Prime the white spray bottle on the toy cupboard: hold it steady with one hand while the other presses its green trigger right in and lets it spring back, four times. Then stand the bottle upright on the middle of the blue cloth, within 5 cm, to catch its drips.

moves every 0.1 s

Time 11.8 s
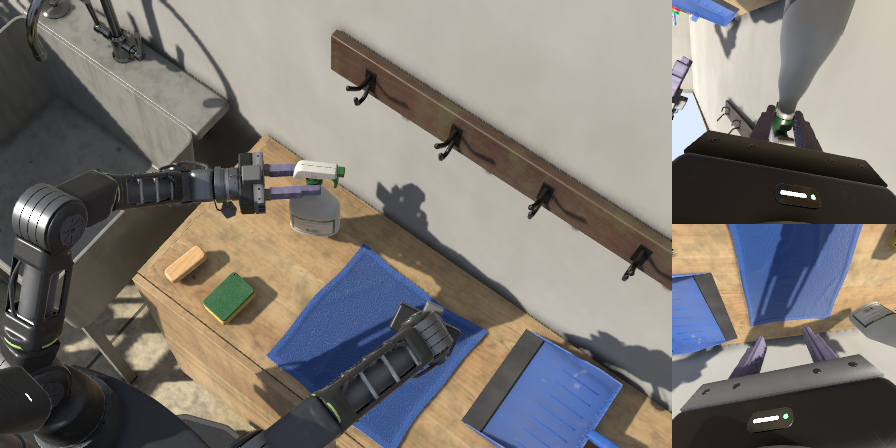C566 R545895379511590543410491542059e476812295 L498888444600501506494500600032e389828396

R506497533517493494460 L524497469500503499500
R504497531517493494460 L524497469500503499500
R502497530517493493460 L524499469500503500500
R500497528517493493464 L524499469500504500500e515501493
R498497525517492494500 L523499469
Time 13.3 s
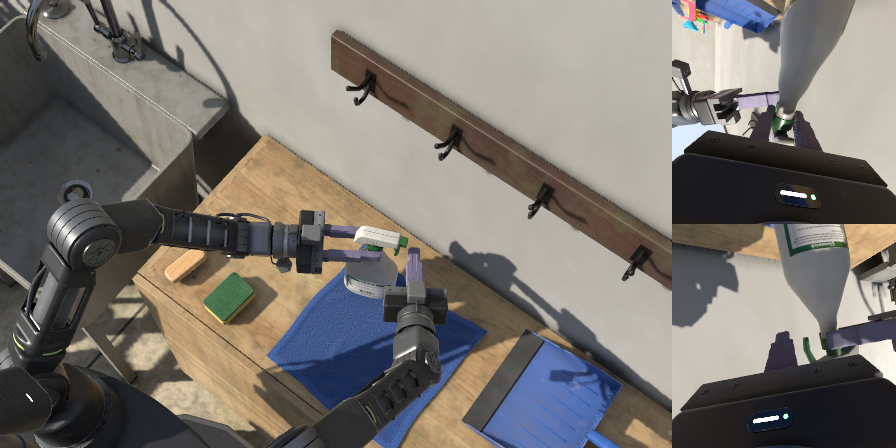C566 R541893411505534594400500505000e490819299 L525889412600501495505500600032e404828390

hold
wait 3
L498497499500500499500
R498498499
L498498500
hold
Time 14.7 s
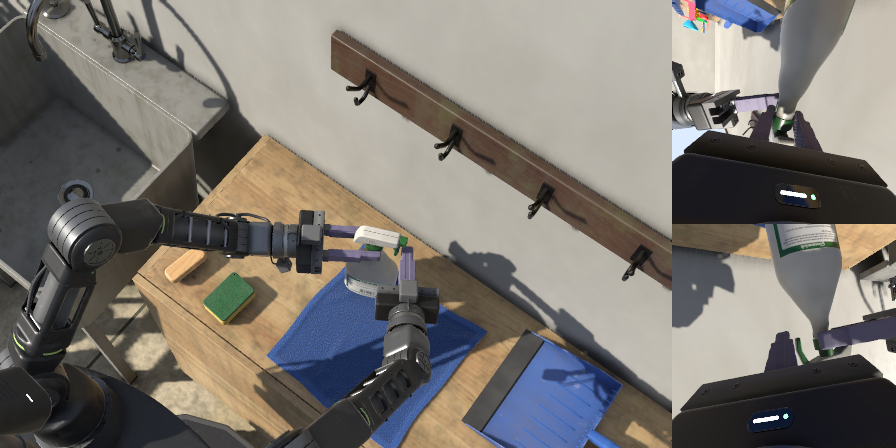C566 R537893411506534594400500507000e488818297 L525890412600500495505500600032e404829390

R484499506 L501497499
R482498508 L503497498
R479498509 L506497496
R479498510 L507497494
R482498508
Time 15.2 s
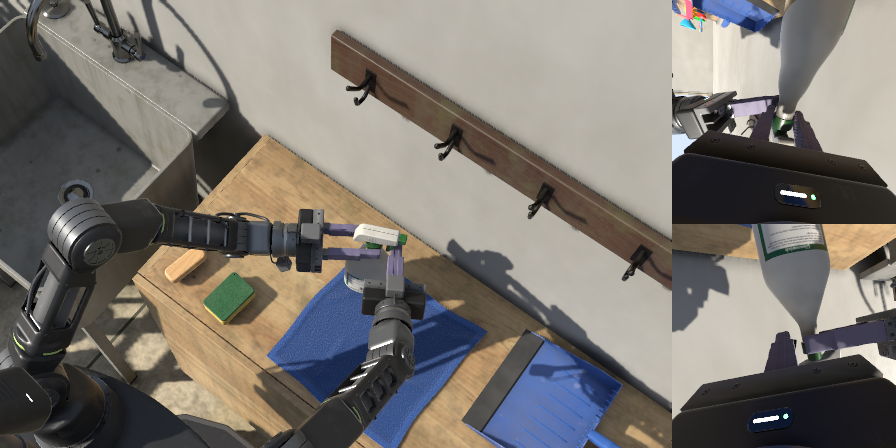C566 R533893413509535593400500509000e487817297 L525890413600500496504500600032e404829390

hold
R485497506501497500500
hold
hold
R494497502 L506496493
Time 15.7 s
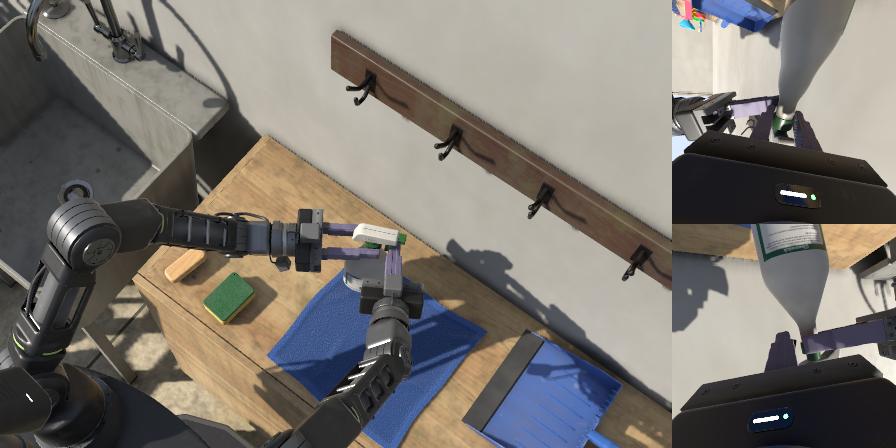C566 R532893414509535593401500510000e487816296 L525890413600500496504500600032e403829390

R502497497 L504496493
R507498495 L502497494
R508498495 L501497496
R505499496
R501499499
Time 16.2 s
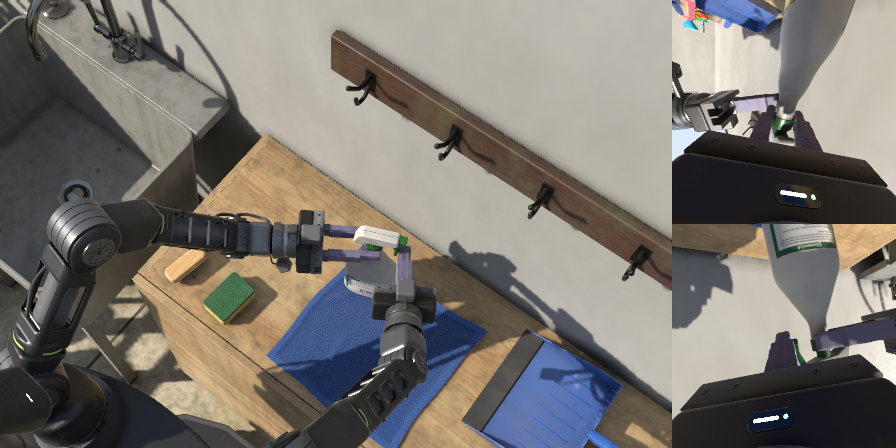C566 R537893411507534594400500507000e488817297 L525889412600500495505500600032e404828390

R490498504 L500498499
R480498509 L502498499
R475499511 L504497498
R476498511 L506498495
R480497508
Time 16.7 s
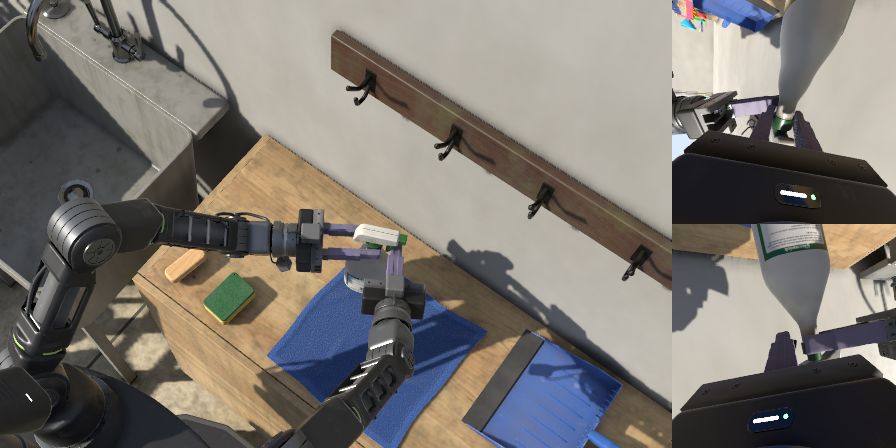C566 R533893413509535593400500509000e487817297 L525890413600500496504500600032e404829390

R485497506
R493497502 L506497493
R502497497 L504497494
R507497494 L502497495
R508498494 L501497497
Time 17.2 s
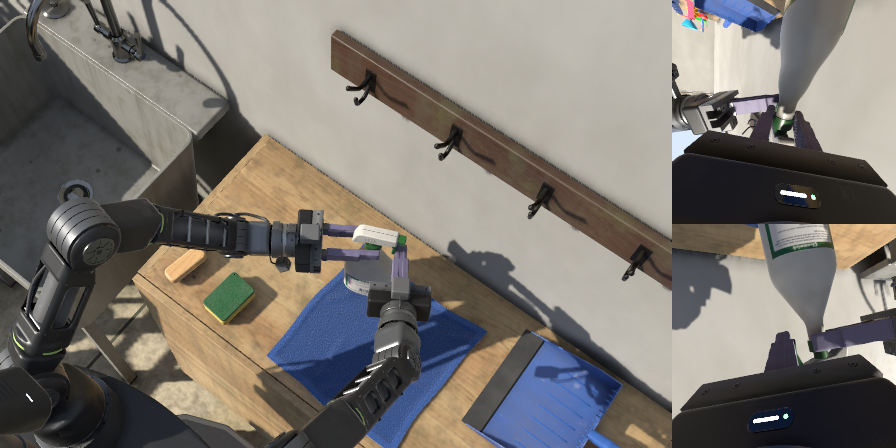C566 R536893412508534594400500508000e488817296 L525889412600500495505500600032e403828390

R505499496
R501499498 L499498499
R490499504 L500498499
R480498509 L502497498
R475498511 L504497497
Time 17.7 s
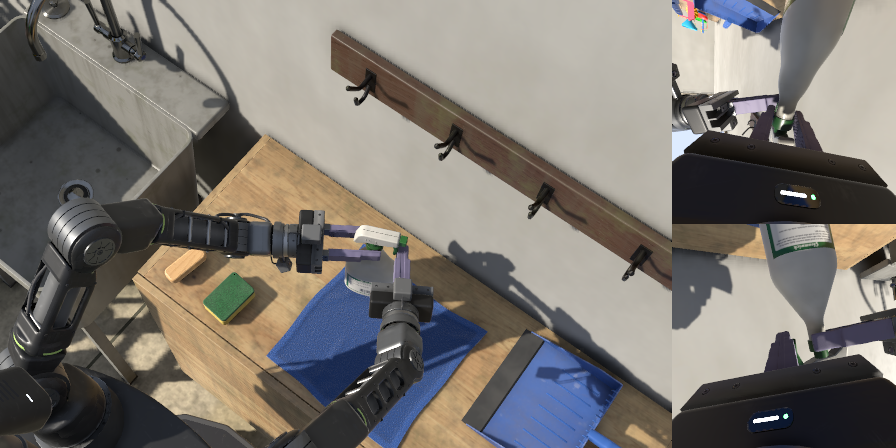C566 R535893412508534594400500509000e488817297 L525890413600500496504500600032e404829390

R475498511 L506497495
R480498509
R485498506
R493497501 L506496492
R501497497 L504496493
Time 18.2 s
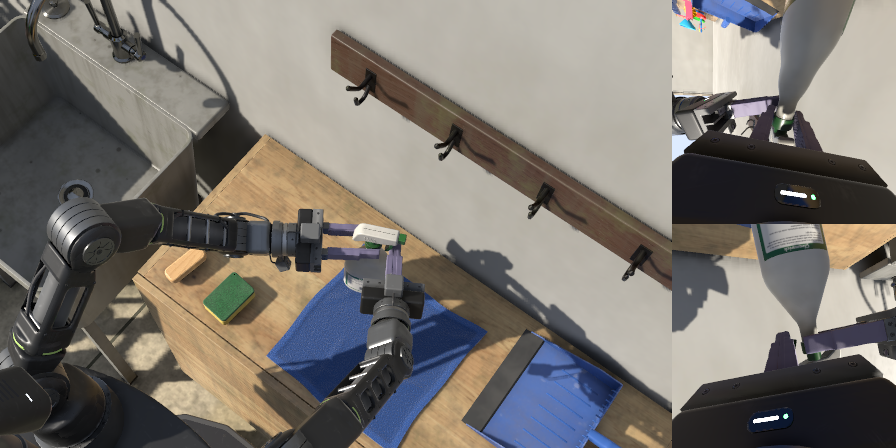C566 R533893413509535593400500510000e487817296 L525890413600500496504500600032e403829390

R507498495 L502497495
R509499494 L501498496
R505499496 L501497497
R501499498
R489499504 L500497500
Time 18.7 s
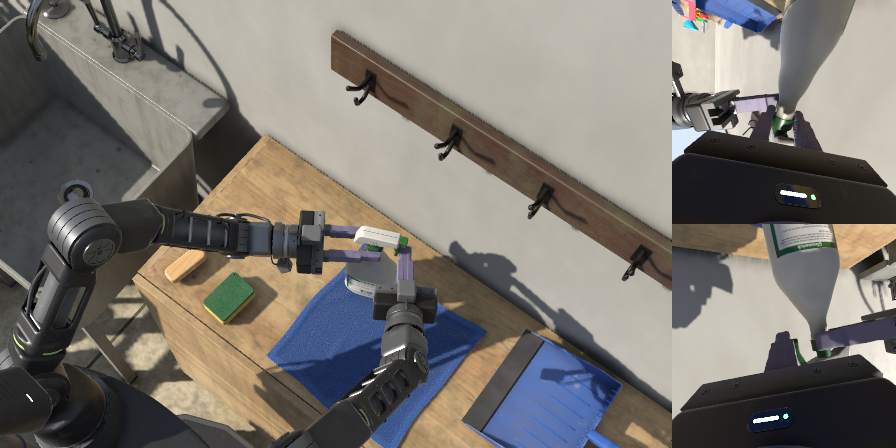C566 R537893411507534594400500507000e488818297 L525890412600500495505500600032e404829390

R480498509 L502497499
R475498511 L503497497
R476498511 L506498495
R481498509
R483497507
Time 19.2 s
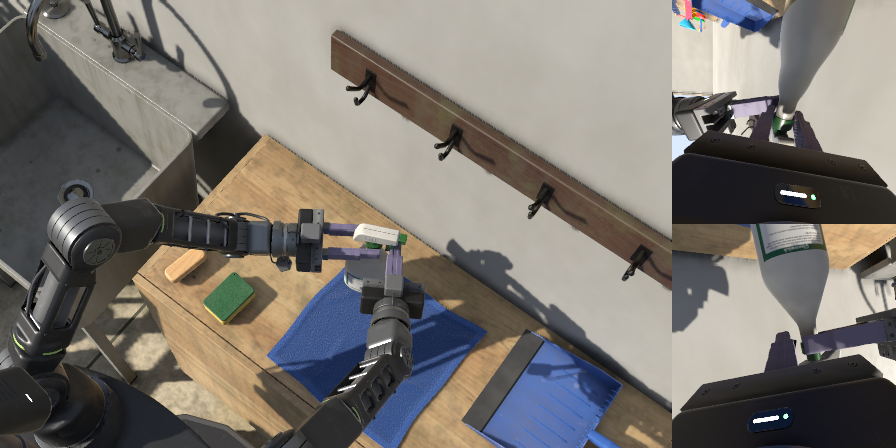C566 R532893414509535593401500510000e487817296 L525890413600500496504500600032e404829390

R484497506
hold
R486497505
R493497502 L506496493
R501497498 L504496493
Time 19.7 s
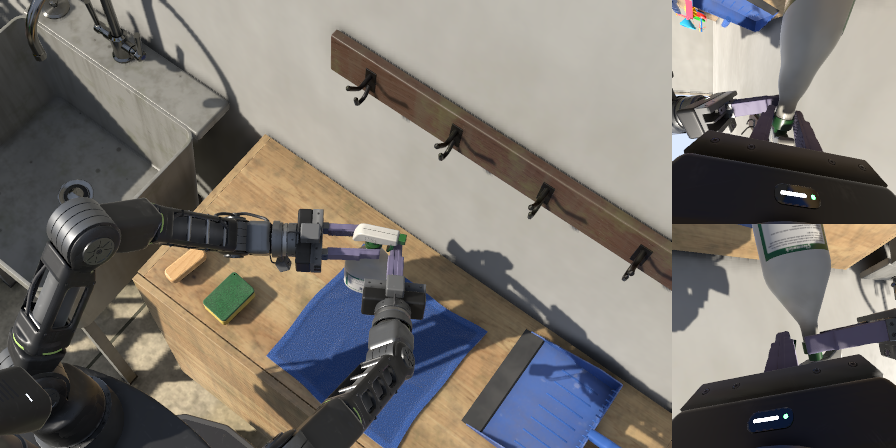C566 R534893413509535593400500510000e487817296 L525889413600500496504500600032e403829390

R506497495 L502497494
R510497492 L501498496
R515496484
R521495473 L499498499
R520492463 L498497493
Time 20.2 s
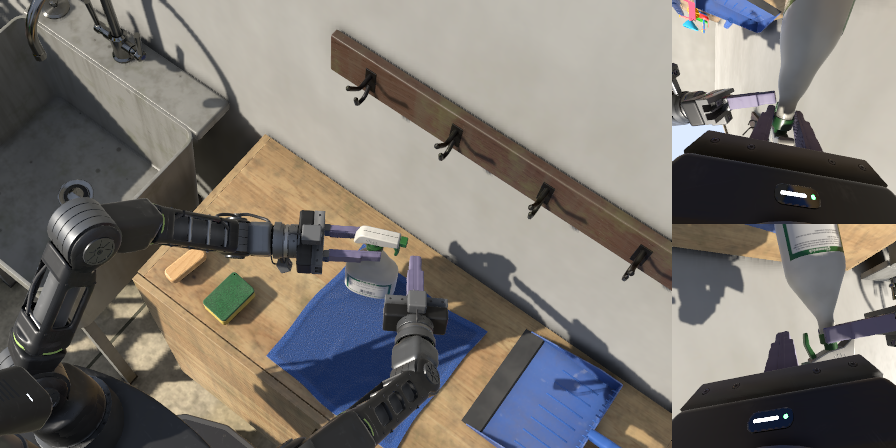C566 R543892404507534594400500507000e489817294 L525890412600500495505500600032e404829390

R518491456 L499497485
R514491453 L501497474
R510492452500500500540 L502498466
R506492452500500500540 L502499460e506494485
R504492452500500500540 L502501459
